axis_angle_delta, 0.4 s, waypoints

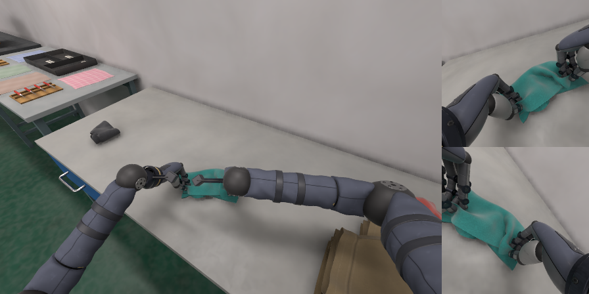R 533 -31 825, 3 0 -100, 100 -4 3, 2, tips 15 37 125, 21 54 126, 3 53 126, -12 47 122, -27 49 109. L 552 125 831, 3 -35 -94, -97 22 -11, 1, tips 15 -35 125, 22 -53 126, 4 -51 125, -13 -47 122, -28 -49 110. Base. Head 0 42. Camera 133 0 1388, 74 0 -67, 0 -100 0

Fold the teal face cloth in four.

right position: 0.1 0.0 -0.6; rotation: 0.72 0.69 0.00 0.7; gripper: 0.0; thumb: 0.0 0.1 -0.2; index: 0.0 0.4 0.0; middle: 0.1 0.6 -0.1; ring: -0.1 1.1 0.1; little: -0.3 1.2 0.1
left position: 0.0 0.0 0.0; gripper: 0.0; thumb: 0.2 -1.8 -0.6; index: -0.2 1.1 -0.5; middle: 0.0 0.4 -0.2; little: 0.0 0.0 0.0
base: 0.0 0.0 0.0
